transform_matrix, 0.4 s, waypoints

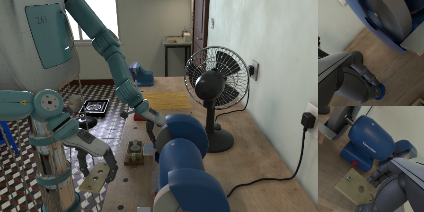R 355 -297 136, 0 0 -100, 100 -5 0, 49, tips 15 13 124, 21 77 126, 4 77 126. L 461 9 57, 0 0 -100, -100 -9 0, 3, tips 15 -36 124, 21 -53 126, 4 -57 125. Base. Camera 616 -815 577, -16 90 -41, 99 17 -2
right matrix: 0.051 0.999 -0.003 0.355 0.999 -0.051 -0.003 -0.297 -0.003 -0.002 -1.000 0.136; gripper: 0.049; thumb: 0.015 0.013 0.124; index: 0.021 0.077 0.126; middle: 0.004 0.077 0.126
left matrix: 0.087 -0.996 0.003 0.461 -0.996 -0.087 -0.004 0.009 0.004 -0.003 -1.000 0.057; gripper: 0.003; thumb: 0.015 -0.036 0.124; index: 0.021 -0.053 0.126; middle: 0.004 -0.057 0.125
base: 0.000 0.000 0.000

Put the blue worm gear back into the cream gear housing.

right matrix: 0.051 0.999 -0.002 0.355 0.999 -0.051 -0.003 -0.297 -0.003 -0.002 -1.000 0.136; gripper: 0.035; thumb: 0.016 0.031 0.122; index: 0.021 0.065 0.124; middle: 0.004 0.070 0.124
left matrix: 0.096 -0.995 0.011 0.458 -0.995 -0.096 0.005 0.008 -0.004 -0.012 -1.000 0.090; gripper: 0.000; thumb: 0.016 -0.044 0.122; index: 0.021 -0.047 0.124; middle: 0.005 -0.053 0.124
